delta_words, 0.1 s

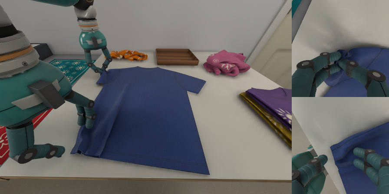R -150 198 107, 0 100 0, 35 0 94, 47, tips 0 -32 145, 12 32 147, -12 32 147. L -192 215 418, -2 100 1, 86 1 50, 0, tips 0 5 142, 12 -7 145, -12 -6 144. Base. Head 0 42. Camera 1049, 0 67 74, 100 0 0

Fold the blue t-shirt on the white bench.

R left 2 away 1 ccw 6 close 4t500501500i500499500m500499500 L right 0t500480488i500518491m500515492 B500500500 E499500
